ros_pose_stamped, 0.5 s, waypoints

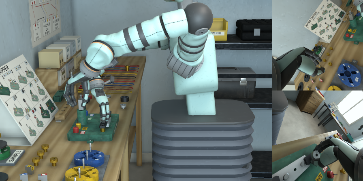R 362 147 68, 1 -2 -100, -37 93 -2, 20, tips 12 23 105, 21 56 105, 5 57 105. L 397 451 217, 0 0 -100, -94 34 0, 19, tips 13 -23 105, 20 -55 105, 5 -55 105. Base. Camera 134 1800 617, 6 -96 -26, -100 -6 -1
right_pose: {position: {x: 0.3618, y: 0.1469, z: 0.0678}, orientation: {x: -0.186, y: 0.982, z: -0.010, w: 0.004}}
right_gripper: {position: 0.0204}
right_thumb: {thumb_x: 0.0119, thumb_y: 0.0230, thumb_z: 0.1045}
right_index: {index_x: 0.0206, index_y: 0.0557, index_z: 0.1051}
right_middle: {middle_x: 0.0051, middle_y: 0.0565, middle_z: 0.1053}
left_pose: {position: {x: 0.3971, y: 0.4513, z: 0.2172}, orientation: {x: -0.575, y: 0.818, z: -0.002, w: 0.001}}
left_gripper: {position: 0.0193}
left_thumb: {thumb_x: 0.0132, thumb_y: -0.0235, thumb_z: 0.1047}
left_index: {index_x: 0.0196, index_y: -0.0552, index_z: 0.1055}
left_middle: {middle_x: 0.0050, middle_y: -0.0555, middle_z: 0.1055}
base: {forward: 0.0000, left: 0.0000, turn_left: 0.000}

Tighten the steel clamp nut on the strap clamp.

right_pose: {position: {x: 0.3611, y: 0.1467, z: 0.0679}, orientation: {x: 0.289, y: 0.957, z: -0.003, w: 0.002}}
right_gripper: {position: 0.0058}
right_thumb: {thumb_x: 0.0153, thumb_y: 0.0364, thumb_z: 0.1004}
right_index: {index_x: 0.0192, index_y: 0.0488, index_z: 0.1033}
right_middle: {middle_x: 0.0056, middle_y: 0.0506, middle_z: 0.1034}
left_pose: {position: {x: 0.3971, y: 0.4520, z: 0.2167}, orientation: {x: -0.575, y: 0.818, z: -0.002, w: 0.002}}
left_thumb: {thumb_x: 0.0132, thumb_y: -0.0234, thumb_z: 0.1047}
left_middle: {middle_x: 0.0050, middle_y: -0.0561, middle_z: 0.1055}
base: {forward: 0.0000, left: -0.0001, turn_left: 0.000}
